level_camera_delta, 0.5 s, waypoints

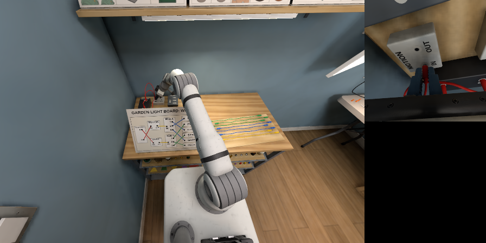R -217 695 763, -54 83 9, -15 0 -99, 11. Base. Camera 772, 0 80 60, 100 0 0

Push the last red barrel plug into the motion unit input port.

R500511500500500498489 B500500500
